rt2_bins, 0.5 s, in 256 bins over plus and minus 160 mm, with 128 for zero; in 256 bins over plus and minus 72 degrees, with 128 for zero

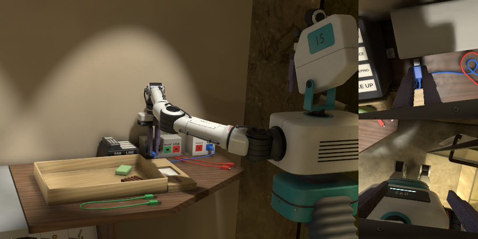R 215 -50 359, 0 0 -100, 0 -100 0, 128. L 566 424 43, 0 0 -100, 6 -100 0, 15. Base. Camera -1368 1054 642, 91 -35 -22, -35 -94 4

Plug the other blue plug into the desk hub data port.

0 128 128 128 128 128 128 0 145 128 128 129 127 127 255 128 128 128
